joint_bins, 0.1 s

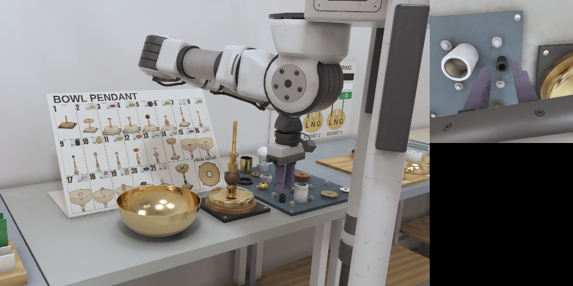R joints 21 95 108 125 96 72 64, 299 -379 46, -1 0 -100, 49 87 0, 30. Torso joints 652. Base. Camera 179 738 425, 27 -93 -23, -96 -28 4

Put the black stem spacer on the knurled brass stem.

128 127 130 127 130 127 128 69 128 128 128 128
